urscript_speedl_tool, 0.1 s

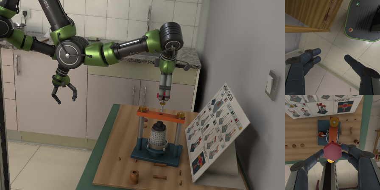R 115 404 1101, 0 100 -2, -6 -2 -100, 38, tips 0 -27 145, 12 28 146, -12 28 146. L -353 657 1578, 23 97 8, -92 25 -30, 59, tips 0 39 145, 12 -37 146, -12 -37 146. Base. Camera 1500, 3 35 94, 100 -9 0

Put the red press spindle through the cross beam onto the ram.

speedl(in_tool([-0.005, 0.000, 0.022, -0.04, 0.00, 0.00]), a=5) # right
rq_move(208) # right
set_thumb([0.000, 0.000, 0.000]) # right
set_index([0.000, 0.000, 0.000]) # right
set_middle([0.000, 0.000, 0.000]) # right
speedl(in_tool([0.000, 0.000, 0.000, 0.00, 0.00, 0.00]), a=5) # left
rq_move(135) # left
set_thumb([0.000, 0.000, 0.000]) # left
set_index([0.000, 0.000, 0.000]) # left
set_middle([0.000, 0.000, 0.000]) # left
set_base([0.000, 0.000, 0.00])
